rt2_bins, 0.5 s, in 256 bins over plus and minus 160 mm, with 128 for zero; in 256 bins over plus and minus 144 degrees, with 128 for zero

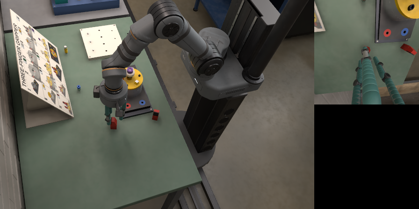R 508 117 84, 0 0 -100, -77 -64 0, 46. Base. Camera 680 738 1138, -29 -49 -82, -93 33 12

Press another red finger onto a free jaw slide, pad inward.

0 128 128 96 128 128 129 162 128 128 128
